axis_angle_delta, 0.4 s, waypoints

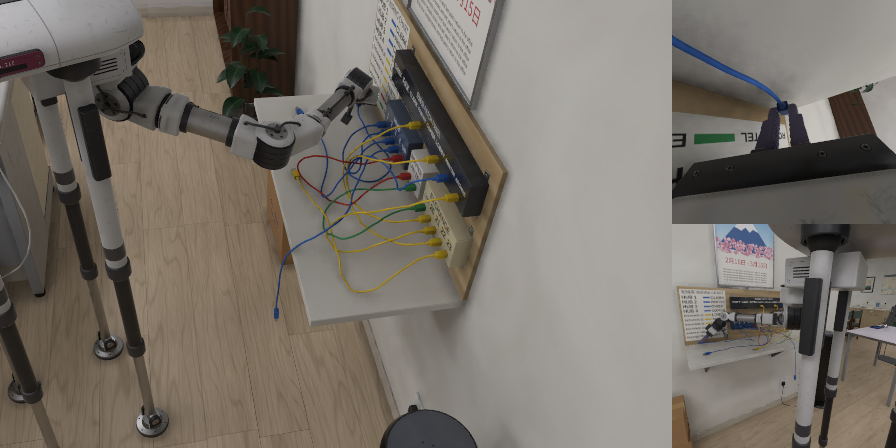R 939 -16 836, 50 51 -70, -71 71 0, 14. Base. Camera -211 -1331 1988, 47 55 -69, 81 -58 8

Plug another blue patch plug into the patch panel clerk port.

position: -6.1 -7.9 11.8; rotation: 0.00 0.01 -1.00 23.3; gripper: 0.0
base: 0.0 0.0 0.0
